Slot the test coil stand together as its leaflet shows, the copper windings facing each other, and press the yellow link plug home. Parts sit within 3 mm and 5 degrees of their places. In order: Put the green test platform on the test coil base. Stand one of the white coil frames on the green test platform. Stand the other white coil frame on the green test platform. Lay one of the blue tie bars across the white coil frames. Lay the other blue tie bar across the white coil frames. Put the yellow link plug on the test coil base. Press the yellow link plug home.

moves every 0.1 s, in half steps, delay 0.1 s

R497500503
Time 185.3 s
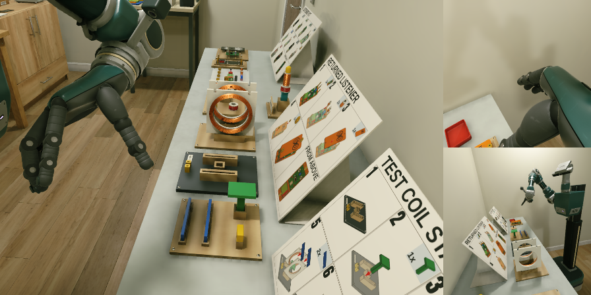C532 R467558328533568435423480440096t515488623i521606624m504606625r487607622l472604602e432486323

Rm500498500
Ri498500500m500481499r500489501l500498501
R498498501i496500500m500456485r500458494l502476507
Ri495500500m502445462r502437467l506446496
Rm502460457r503450448l507440468
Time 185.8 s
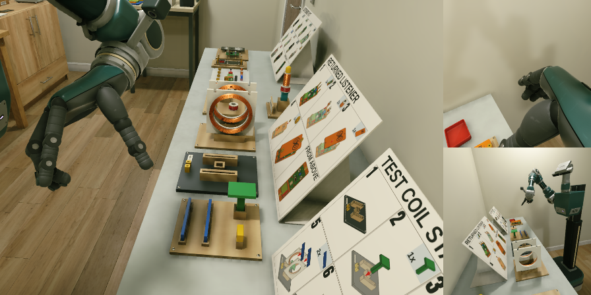C532 R467558328533568435423480440085t515488623i518605624m504571617r487576620l473588608e432487323

Ri498500500m502483470l505463455
Rl501490465
Rm500499494l500500486
Rm500500495r500501495l500501495
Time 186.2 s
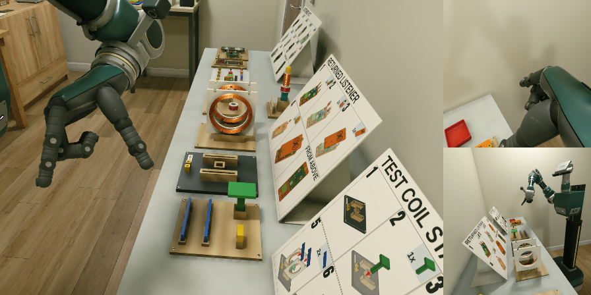C532 R467558328533568435423480440071t515488623i515605624m506543579r490539571l479538566e432486323

Rl500500497 B501504500
B502514500
B504529500
B505543500
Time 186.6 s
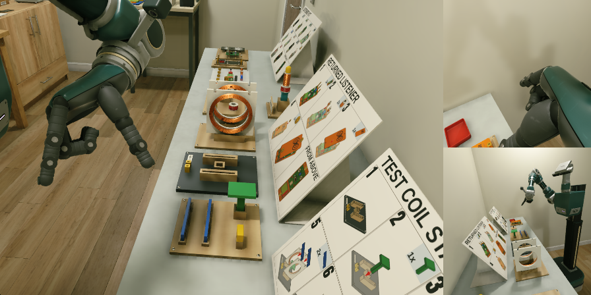C532 R467558330533569435423481440072t515488623i515606624m506543574r490540566l478539560e433486325

B507554500
B508561500
B508563500
B507560500
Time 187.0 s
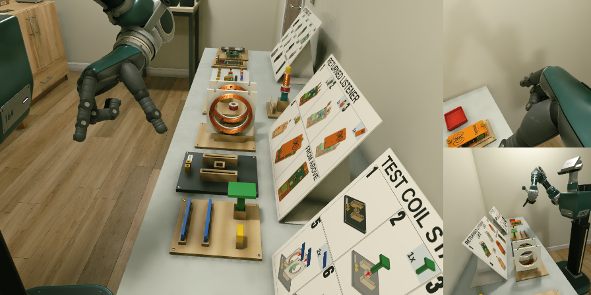C532 R469558354533568435423480440072t515488623i515606624m506543574r490540566l478539560e434486346

B507554499
B506545499
R498500499 B504532500
B502517500
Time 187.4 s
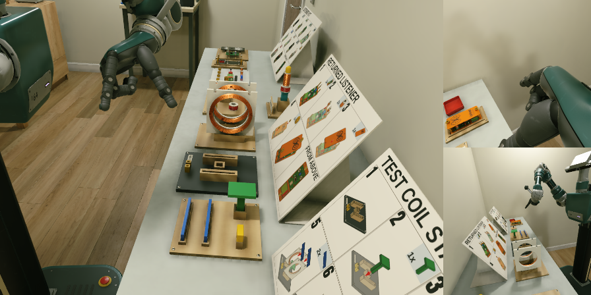C532 R470558375533568435423480440072t515488623i515606624m506543574r490540566l478539560e435487368

hold
hold
hold
hold
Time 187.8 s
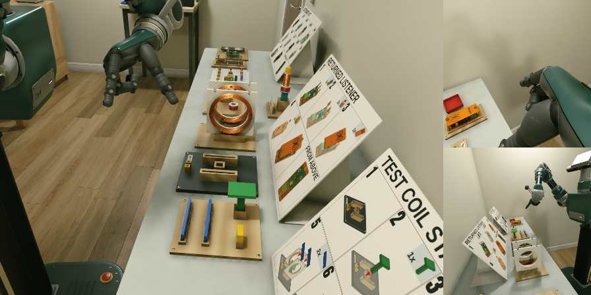C532 R470558377533568435422480440072t515488623i515606624m506543574r490540566l478539560e435486372

hold
hold
hold
hold
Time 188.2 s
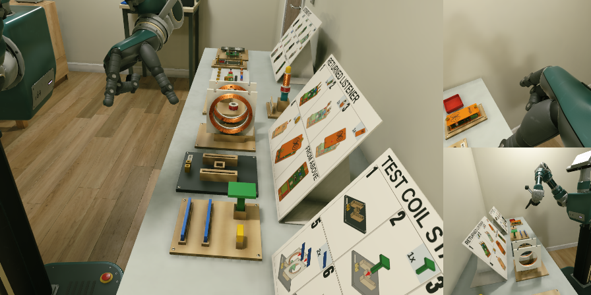C532 R470558377533568435423480440072t515488623i515606624m506543574r490540566l478539560e435486373

R509508504514504492500t500503501i500498501
R521520507530510481500t500508502i500492502
R535530507544518473500t500511501i500488501
R543536506553524468500t500512500i500489500
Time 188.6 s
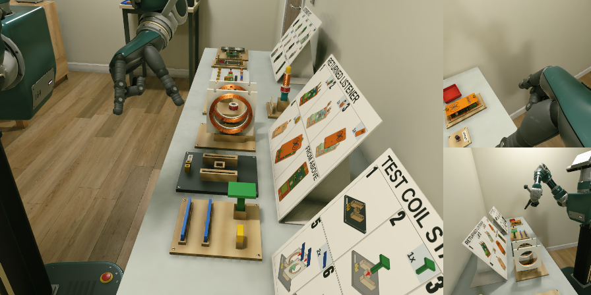C532 R473561378536573443419495442063t515493625i515598626m506543574r490540566l478539560e435487369

R548538509558532469500t500510500i500493499e509546414
R549540511556538469500t500504500i500499500e518566405
R551540510554542472500t500517500i500485500m500500498r500500498l501501498e520576409
R551538510553546474500t500505500i500495500m501500500r500500499l501500500e515580416
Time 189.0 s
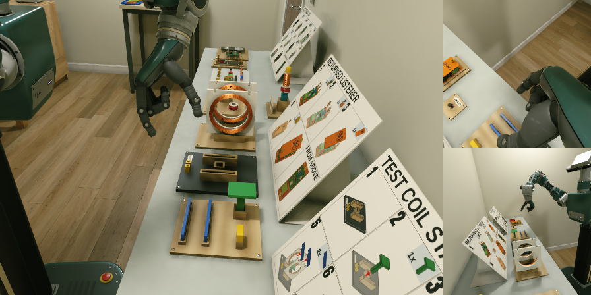C532 R483568380542582462411528464048t515504625i515590626m506543574r490540566l478539560e437496354

R548536513552550479500t501516499i501484499m500500498r500500498l500501498e514584425
R548538513549554482500t500493500i500507500m500500501r500500501l500500501e510584433
R547538511547556484500e508584440
R545538510546558487500e500572448
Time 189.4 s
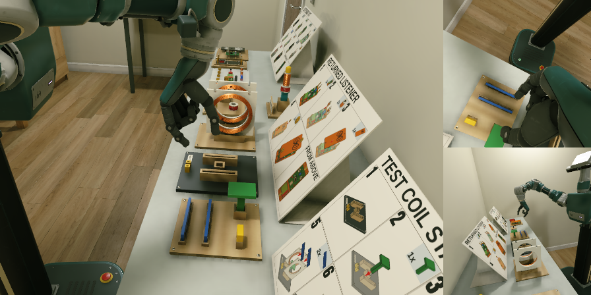C532 R495578383545587478414549516035t516513625i516582626m506543573r490540565l479539559e440512339

R543536511545558489500
R539536512543560490500
R539536512541560492500
R536538510542562494500
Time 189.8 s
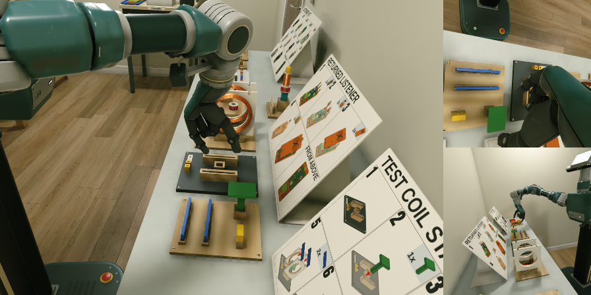C532 R504586384544589486435542564045t515506625i515588626m506543574r490540566l479539560e439524330

R534538511543562496500
R530536510541562499500
R526536509539562499500
R523536508537560500500e476530476
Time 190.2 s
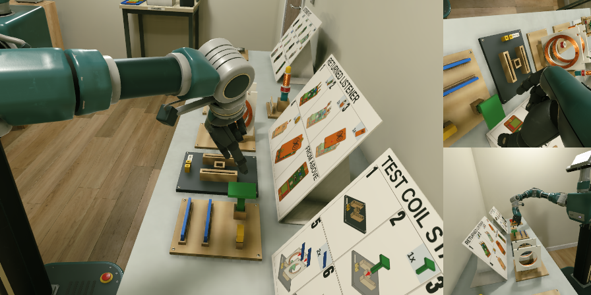C532 R511593386541591493467522592045t515506625i515588626m506543574r490540566l479539560e436533324

R517530508533550499500e477524479
R510522507525538499500e483524484
R502514506514522498500
hold
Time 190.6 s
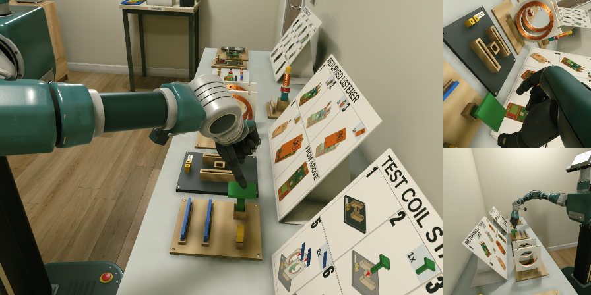C532 R515599387540592499502500600045t515506625i515588626m506543574r490540566l479539560e432538320

hold
hold
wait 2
R495498504
hold
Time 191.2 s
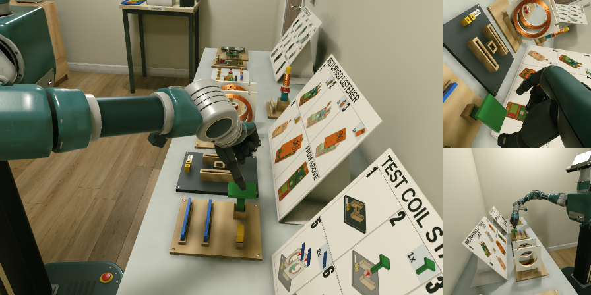C532 R515600387541591500506498600045t515506625i515588626m506543574r490540566l479539560e431539319

hold
hold
R501520502t500503500i500497500
R504542499499500498500
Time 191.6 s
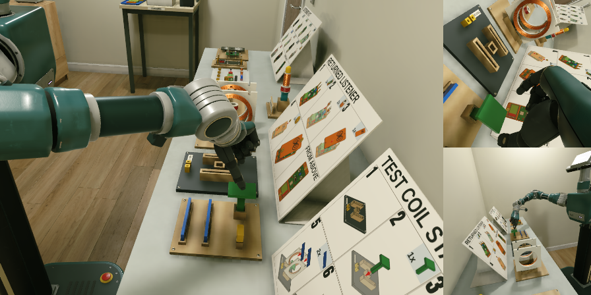C532 R515600387541591500506498600045t515506625i515588626m506543574r490540566l479539560e431539319

R504552499t500503500i500497500
R502544499t500503500i500497500
R498532501i500497500
R496518501t500502500i500496500
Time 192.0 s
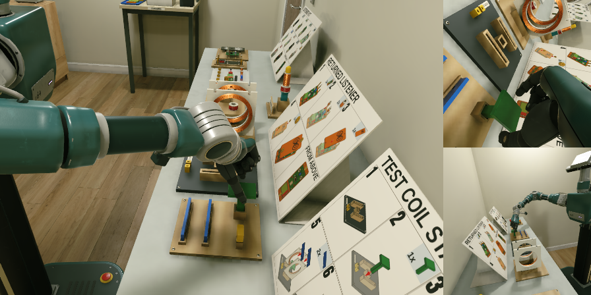C532 R516610387541591499506498600039t515510625i515584626m506543574r490540566l479539560e433542319

R497506503t500503500i500496500
Ri500496500
R499500502t500503500i500495500
Rt500503500i500495500
